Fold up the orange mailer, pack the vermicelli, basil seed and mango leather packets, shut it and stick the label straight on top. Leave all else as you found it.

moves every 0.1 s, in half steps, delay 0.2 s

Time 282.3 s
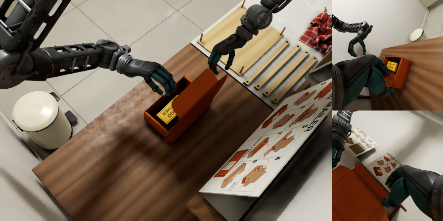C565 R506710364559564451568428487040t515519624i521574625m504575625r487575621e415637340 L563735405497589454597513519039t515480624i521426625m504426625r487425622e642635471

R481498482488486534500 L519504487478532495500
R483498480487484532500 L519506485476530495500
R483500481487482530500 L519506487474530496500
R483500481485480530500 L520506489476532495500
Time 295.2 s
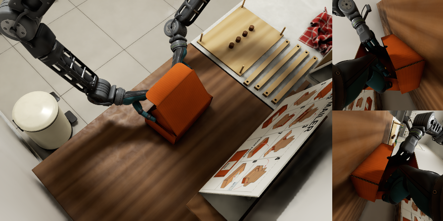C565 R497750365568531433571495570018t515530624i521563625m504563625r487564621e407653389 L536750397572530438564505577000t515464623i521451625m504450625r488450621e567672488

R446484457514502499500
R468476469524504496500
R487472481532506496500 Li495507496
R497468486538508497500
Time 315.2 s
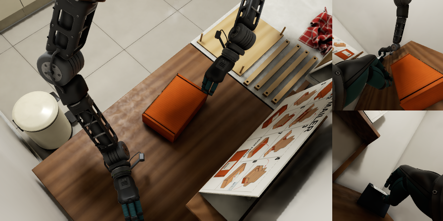C565 R489754271528551419517414452024t515527624i521566625m504566625r488567622e438682365 L547740384480594472555534576000t514460625i522451625m504450625r488449621e599675496

R510504467
hold
R500502498
Ri500499500r500499500
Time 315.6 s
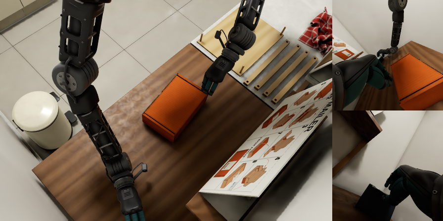C565 R492755263528550418516413453024t515527624i521567625m504566625r488567622e445683360 L547740384480594472555534576000t514460625i522451625m504450625r488449621e599675496

Rt500504500i500496500m500496500r500495500
hold
Ri500495500m500496500r500495500
Rt500503500i500495500m500496500r500495500
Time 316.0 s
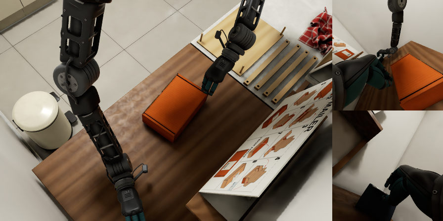C565 R492755263528550418516413453019t515530624i521564625m504563625r488563622e445683361 L547740384480594472555534576000t514460625i522451625m504450625r488449621e599675496

Rt500503500i500495500m500496500r500495500
Ri500495500m500495500r500495500
Rt500503500i500495500m500495500r500495500
Rt500503500i500495500m500495500r500495500
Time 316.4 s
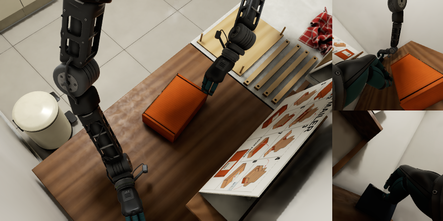C565 R491755263528550418516413453011t515533624i521559625m504559625r488558622e444683361 L547740384480594472555534576000t514460625i522451625m504450625r488449621e599675496

Rt500503500i500495500m500495500r500495500
Rt500503500i500495500m500495500
Rt500503501
Rt499500500i500498499m500499500r500497500
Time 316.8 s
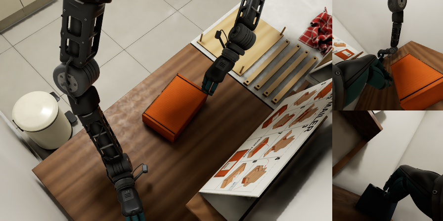C565 R491755263528550418516413453002t515536624i521553626m504553625r487552622e444683361 L547740384480594472555534576000t514460625i522451625m504450625r488449621e599675496

Rt500505498i499497498m500499499r500496500
Rt501510496i499495498m500498498
Rt501513496i499495498r500498499
Rt501512496r501497499
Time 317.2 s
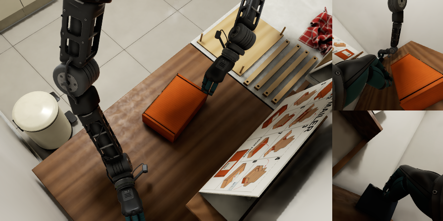C565 R491755263528550418516413453001t515535624i521551625m504552625r487549622e444683361 L547740384480594472555534576000t514460625i522451625m504450625r488449621e599675496

Ri500495498m500498499
hold
Rr501497498 Lt500497498
hold
